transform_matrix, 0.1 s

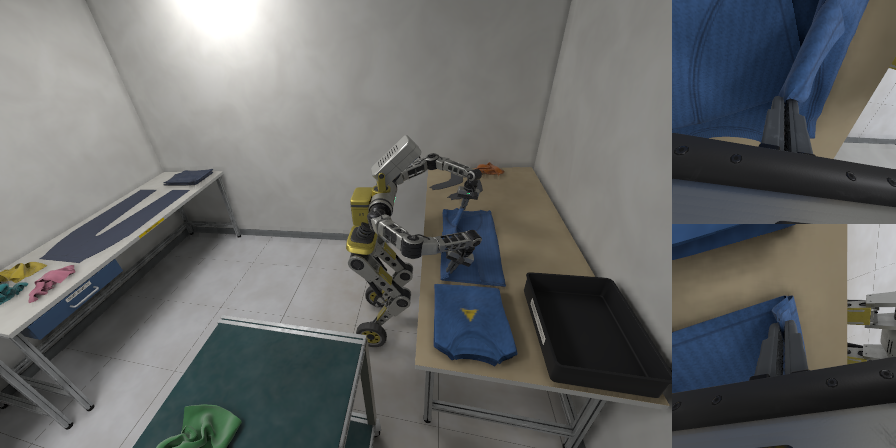R 397 -319 855, -39 0 -92, -92 1 39, 4. L 486 177 912, -18 0 -98, -98 1 18, 3. Base. Camera 287 -1529 1913, -28 80 -54, 96 25 -13
right matrix: -0.011 -0.920 -0.393 0.397 -1.000 0.010 0.005 -0.319 0.000 0.393 -0.920 0.855; gripper: 0.004
left matrix: -0.013 -0.983 -0.185 0.486 -1.000 0.013 0.001 0.177 0.002 0.185 -0.983 0.912; gripper: 0.003
base: 0.000 0.000 0.000

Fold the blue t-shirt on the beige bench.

right matrix: -0.011 -0.894 -0.449 0.404 -1.000 0.009 0.006 -0.319 -0.001 0.449 -0.894 0.850; gripper: 0.006
left matrix: -0.008 -0.978 -0.211 0.505 -1.000 0.008 0.001 0.177 0.001 0.211 -0.978 0.896; gripper: 0.000
